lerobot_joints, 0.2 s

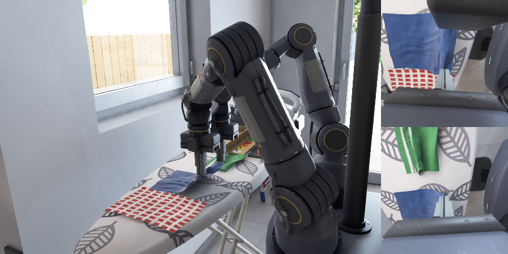R joints -20 23 12 107 -25 63 -45, 386 -70 1003, 1 0 -100, -100 0 -1, 2. L joints -22 25 10 105 -24 63 -47, 391 60 1004, 0 0 -100, -100 3 0, 1. Torso joints 511. Base. Camera -66 877 1399, 49 -83 -26, -86 -50 -5
{"right_j1.pos": -20.0, "right_j2.pos": 23.3, "right_j3.pos": 11.6, "right_j4.pos": 107.4, "right_j5.pos": -25.1, "right_j6.pos": 62.5, "right_j7.pos": -44.7, "right_grip.pos": 2, "left_j1.pos": -21.8, "left_j2.pos": 24.7, "left_j3.pos": 10.3, "left_j4.pos": 105.5, "left_j5.pos": -23.9, "left_j6.pos": 63.1, "left_j7.pos": -46.9, "left_grip.pos": 1, "t1.pos": 510.8, "forward.pos": 0.0, "left.pos": 0.0, "turn_left.pos": 0.0}

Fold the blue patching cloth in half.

{"right_j1.pos": -20.9, "right_j2.pos": 20.5, "right_j3.pos": 12.7, "right_j4.pos": 103.0, "right_j5.pos": -23.1, "right_j6.pos": 69.8, "right_j7.pos": -46.3, "right_grip.pos": 0, "left_j1.pos": -22.8, "left_j2.pos": 21.8, "left_j3.pos": 11.3, "left_j4.pos": 101.5, "left_j5.pos": -22.1, "left_j6.pos": 70.1, "left_j7.pos": -47.6, "left_grip.pos": 0, "t1.pos": 510.8, "forward.pos": 0.0, "left.pos": -0.1, "turn_left.pos": 0.0}
